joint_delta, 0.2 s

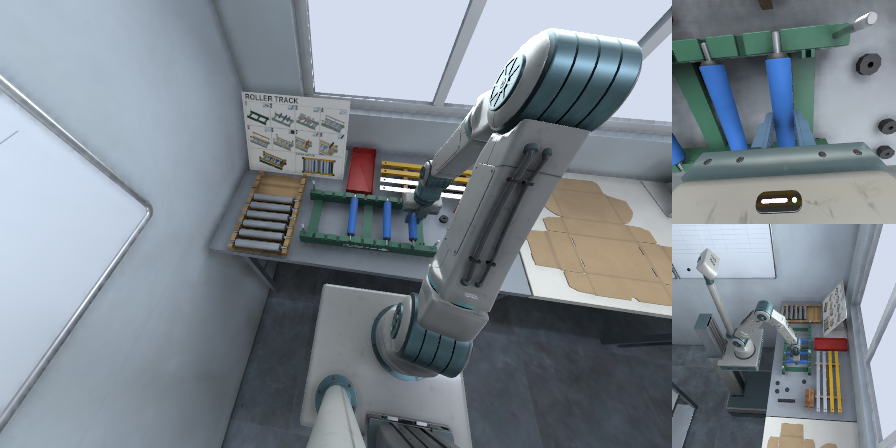R joints 12 30 5 127 -7 24 -1, 450 -48 66, 0 0 -100, 0 -100 0, 27. Torso joints 554. Base. Camera -9 160 730, 52 7 -85, 14 -99 0

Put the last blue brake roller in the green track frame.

R494518495500497481504473 B500500500
